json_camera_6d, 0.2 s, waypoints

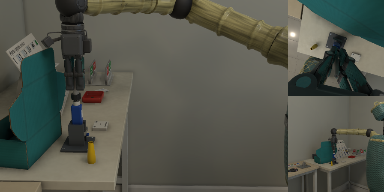R -199 -36 1038, -1 95 31, -2 -31 95, 9. Camera 485, 1 -95 -31
{"arm": {"position": [-0.199, -0.036, 1.038], "rotation": [-1.000, -0.006, -0.026, -0.023, -0.312, 0.950], "gripper": 0.009}}

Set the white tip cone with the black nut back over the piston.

{"arm": {"position": [-0.200, -0.034, 1.038], "rotation": [-0.989, 0.033, -0.143, -0.146, -0.309, 0.940], "gripper": 0.000}}
